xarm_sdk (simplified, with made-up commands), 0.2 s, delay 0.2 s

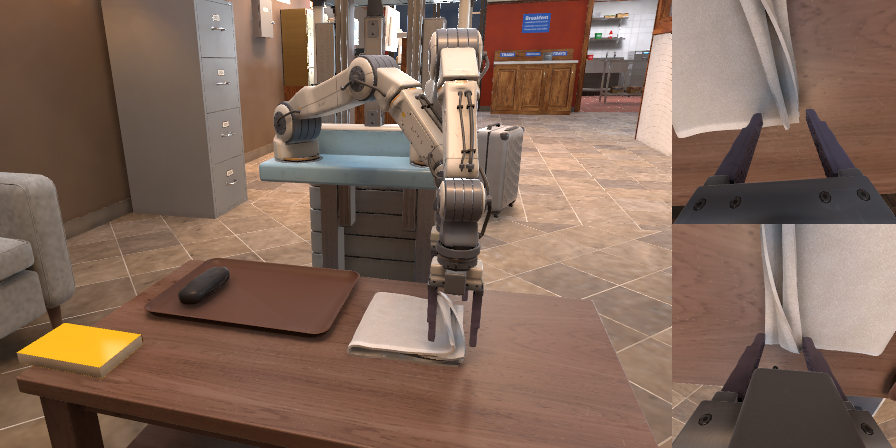R 598 250 52, -5 0 -100, 0 -100 0, 49. L 763 266 50, -1 0 -100, 0 100 0, 58. Camera 1528 287 500, -91 -27 -31, -28 96 -2
right.set_servo_cartesian([597.7, 250.0, 51.6, -179.9, 2.9, 0.2])
right.set_gripper_position(526)
left.set_servo_cartesian([762.8, 265.5, 50.0, -179.9, -0.3, -180.0])
left.set_gripper_position(613)

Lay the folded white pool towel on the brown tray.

right.set_servo_cartesian([597.3, 220.9, 88.2, -180.2, 2.5, 0.2])
left.set_servo_cartesian([761.5, 234.6, 86.8, -179.9, -0.3, -180.0])
